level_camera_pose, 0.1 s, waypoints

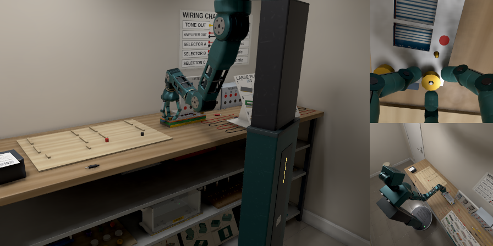R -71 447 1561, 0 100 0, 29 0 -96, 30, tips 0 -23 153, 20 11 153, -21 12 153. Base. Camera 503, 1 29 96, 100 -2 0
R482612640500600500529500404030t500500500i500500500m500500500 B500500500

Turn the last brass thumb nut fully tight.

R482612640500600500528500404020t500505500i495497500m505497500
